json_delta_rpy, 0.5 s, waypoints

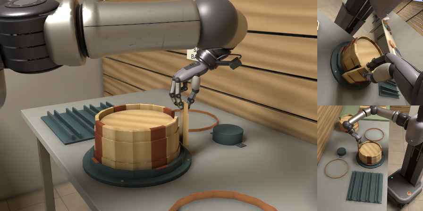R 416 -345 137, -3 6 -100, -38 92 7, 4, tips 13 30 104, 20 47 106, 5 47 105, -9 37 47. Base. Camera -383 -457 380, 93 21 -29, 22 -98 0

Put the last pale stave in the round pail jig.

{"arm": {"position": {"x": -1.2, "y": 3.2, "z": -3.5}, "rotation": {"roll": 2.0, "pitch": -2.5, "yaw": -0.9}, "grip": 0.00, "thumb": {"thumb_x": 1.1, "thumb_y": 12.8, "thumb_z": -4.3}, "index": {"index_x": -1.4, "index_y": -6.9, "index_z": -2.6}, "middle": {"middle_x": -0.2, "middle_y": -3.8, "middle_z": -1.9}, "ring": {"ring_x": 0.0, "ring_y": -0.9, "ring_z": -0.1}}, "base": {"forward": 0.1, "left": 0.1, "turn_left": 0.0}}
